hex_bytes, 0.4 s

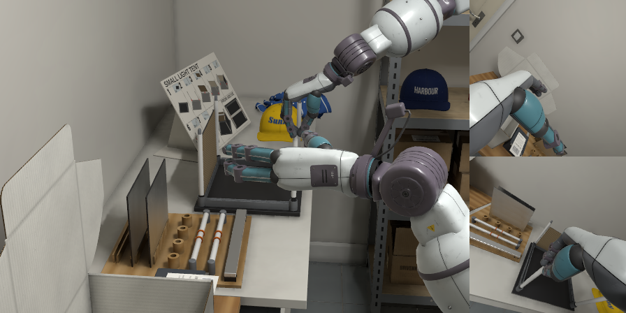R 163 652 1755, -9 99 6, -96 -10 26, 0, tips 21 50 153, 34 68 155, 9 64 154. L 56 426 1070, -41 9 91, 91 -6 42, 119, tips 21 13 152, 30 -130 154, 6 -130 154. Base. Camera 1685, 0 38 92, 100 1 0

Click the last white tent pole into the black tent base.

8057EC8C4800800800FFF800800800800800800800800800800800800800800800000800800800800800800800800800800800800
